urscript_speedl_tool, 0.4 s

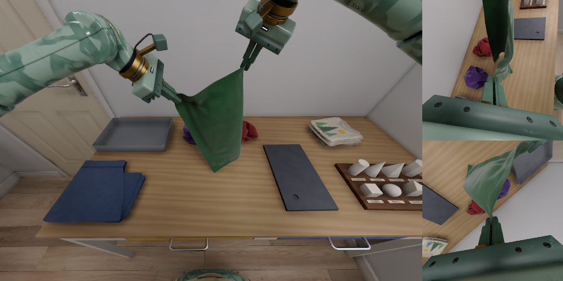R 97 142 432, -20 90 40, -88 -34 34, 2. L -105 228 399, 53 78 33, 5 36 -93, 2. Base. Head 0 46. Camera 598, 0 72 70, 100 0 0

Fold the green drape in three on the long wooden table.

speedl(in_tool([-0.015, -0.015, 0.018, -0.11, -0.02, 0.69]), a=5) # right
rq_move(255) # right
speedl(in_tool([-0.002, -0.046, -0.020, 0.09, -0.17, 0.06]), a=5) # left
rq_move(246) # left
set_base([0.000, 0.000, 0.000])
set_head([0.00, 0.00])
